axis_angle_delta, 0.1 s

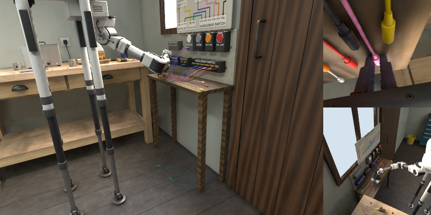R 712 200 776, 4 65 -76, -100 5 0, 11. Base. Camera -113 -1271 1061, 46 82 -33, 86 -50 -5

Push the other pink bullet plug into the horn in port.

position: 0.0 0.0 0.0; rotation: -0.78 0.14 -0.61 0.1; gripper: 0.0
base: 0.0 0.0 0.0
